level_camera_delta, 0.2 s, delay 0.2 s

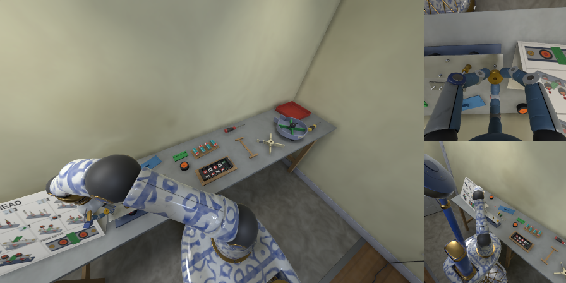R -473 676 200, 0 100 0, -100 0 7, 22, tips 0 -19 146, 17 9 146, -16 9 146. Base. Camera 804, 0 74 67, 100 0 0

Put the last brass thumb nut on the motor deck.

R501517500500500500485t500512495i485492492m515490492
